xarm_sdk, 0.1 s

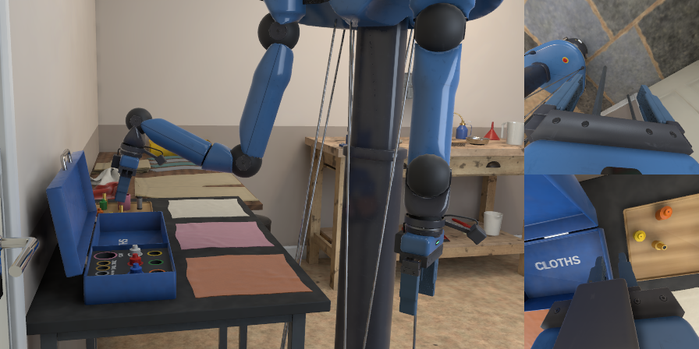R 317 -585 105, 18 -16 -97, -67 -74 0, 26. L 430 320 72, 0 0 -100, 100 0 0, 94. Base. Camera 1352 588 455, -82 -54 -18, -56 83 3
right.set_servo_cartesian([317.2, -585.4, 105.0, -179.7, -14.2, -42.5])
right.set_gripper_position(232)
left.set_servo_cartesian([429.6, 319.9, 71.9, -180.0, 0.1, 90.2])
left.set_gripper_position(850)
base.move(0.0, 0.0, 0.0)

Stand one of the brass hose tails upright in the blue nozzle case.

right.set_servo_cartesian([287.1, -624.4, 104.5, -180.1, -14.2, -42.5])
left.set_servo_cartesian([429.9, 319.9, 72.0, -180.0, 0.0, 90.2])
base.move(0.2, 0.0, 0.0)
